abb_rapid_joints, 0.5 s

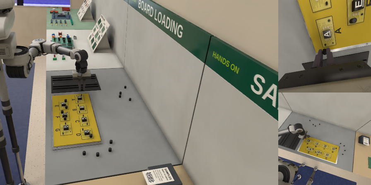R joints -79 90 84 132 87 95 37, 587 81 916, 0 1 -100, -100 0 0, 13. Torso joints 628. Base. Camera 439 -1419 1729, 30 82 -48, 95 -29 9
MoveAbsJ [-78.8,89.6,84.4,131.9,86.7,94.7,36.8], vmax, fine, tool0;
g_MoveTo 13.5;
Set_torso [627.8];
Set_base [0.0,0.0,0.0];

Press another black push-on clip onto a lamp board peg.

MoveAbsJ [-78.7,88.9,85.9,133.0,87.9,94.0,35.7], vmax, fine, tool0;
g_MoveTo 0.0;
Set_base [0.0,-0.1,0.0];
